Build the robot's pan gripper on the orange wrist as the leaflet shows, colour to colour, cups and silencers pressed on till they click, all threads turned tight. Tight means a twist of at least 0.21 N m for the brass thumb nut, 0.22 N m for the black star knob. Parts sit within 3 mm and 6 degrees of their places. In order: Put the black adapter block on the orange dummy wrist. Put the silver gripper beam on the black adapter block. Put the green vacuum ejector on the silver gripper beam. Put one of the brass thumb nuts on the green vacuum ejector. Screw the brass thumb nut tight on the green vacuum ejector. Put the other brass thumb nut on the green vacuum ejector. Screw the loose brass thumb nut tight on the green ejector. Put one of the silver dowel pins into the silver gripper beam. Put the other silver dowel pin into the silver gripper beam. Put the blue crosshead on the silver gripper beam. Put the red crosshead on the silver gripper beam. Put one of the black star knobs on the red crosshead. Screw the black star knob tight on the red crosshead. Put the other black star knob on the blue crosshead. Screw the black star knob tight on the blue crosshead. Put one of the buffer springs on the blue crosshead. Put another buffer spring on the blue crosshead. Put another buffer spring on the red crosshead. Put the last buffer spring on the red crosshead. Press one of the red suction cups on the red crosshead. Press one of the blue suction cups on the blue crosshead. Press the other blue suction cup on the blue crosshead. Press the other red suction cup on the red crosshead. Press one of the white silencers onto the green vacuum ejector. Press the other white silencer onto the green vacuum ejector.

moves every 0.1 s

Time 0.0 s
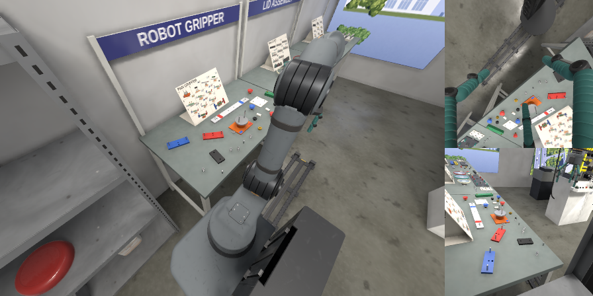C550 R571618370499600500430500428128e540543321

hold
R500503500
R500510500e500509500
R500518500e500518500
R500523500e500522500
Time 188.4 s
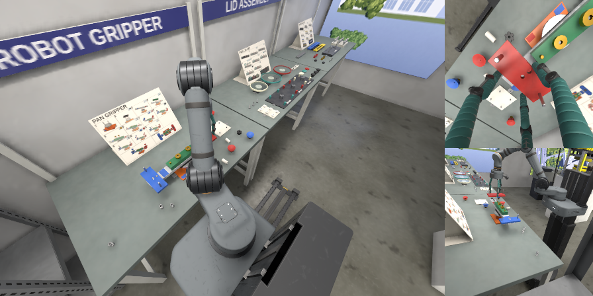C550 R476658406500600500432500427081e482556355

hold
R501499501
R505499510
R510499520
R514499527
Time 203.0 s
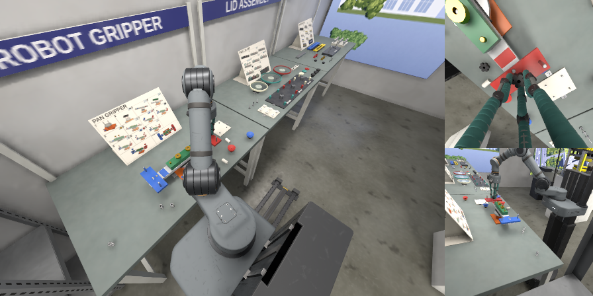C550 R480668413500600500428500569028e483565363

R501501500500556500500
R501501500501555500500
R501501499500556500500
R501501499500557500500
R501501499500557500500
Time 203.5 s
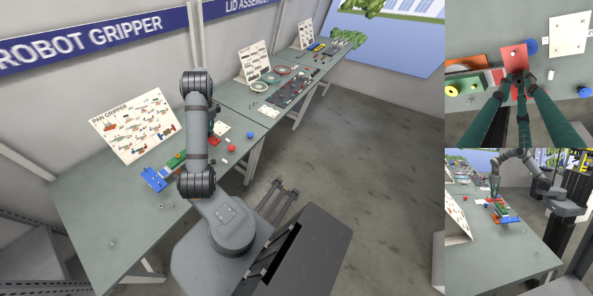C550 R480668413499600500526500597028e481566362

R501501499500556500500
R501501499500556500500
R501501499500555500500
R501500499500552500500
R501500499500533500500
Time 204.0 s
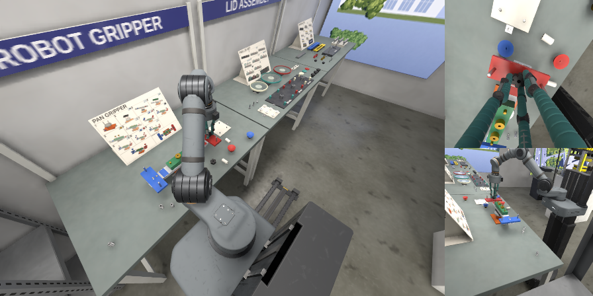C550 R480668413499600500596501527028e480569361

hold
hold
hold
R501500499500500500514
hold
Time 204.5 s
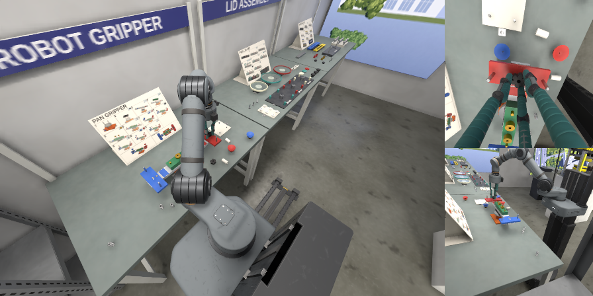C550 R480668413499600500599501516032e480569360

hold
hold
hold
hold
R500500501500487500500
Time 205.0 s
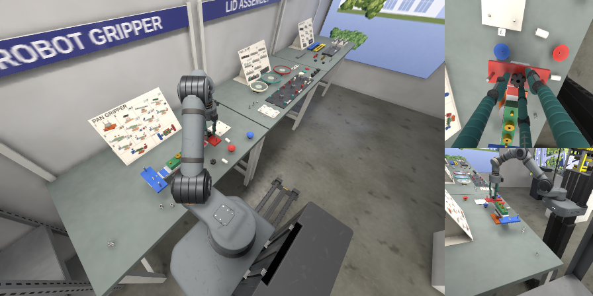C550 R480668413499600500598501519043e480569361

R500500501500464500500
R500500500500449500500
R500500500500445500500
R500500500500444500500
R500500500500444500500
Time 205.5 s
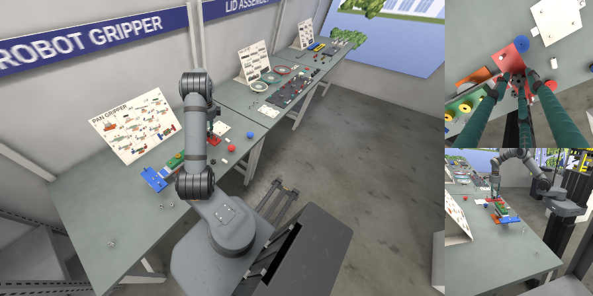C550 R480669413500600500539500592043e481567362

R500500500500445500500
R500500500500445500500
R500500500500444500500
R500500500500444500500
R500500500500444501500
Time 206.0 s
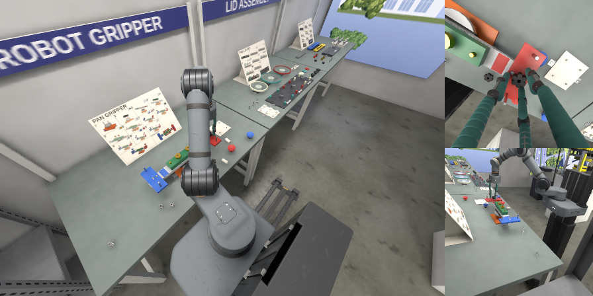C550 R480669413500600500439500579043e482565363

R500500500500445501500
R500500500500444500500
R500500500500444500500
R500500500500444500500
R500500500500445500500
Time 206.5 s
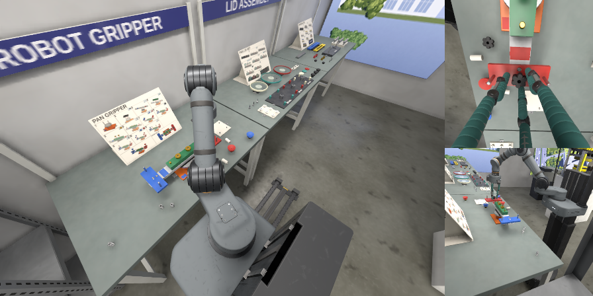C550 R480669413499600500401500485043e485563364

R500500500500444500500
R500500500500444500500
R500500500500444500500
R500500500499444500500
R500500500499444500500
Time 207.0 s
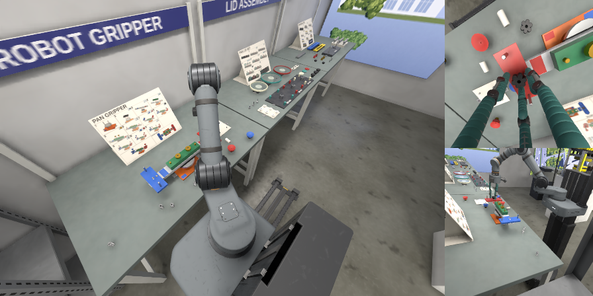C550 R480668413499600500456500410043e487562365

R500501500500444500500
R500501500500457500474
R499500500500480500500
R499499500500495500500
R500500500
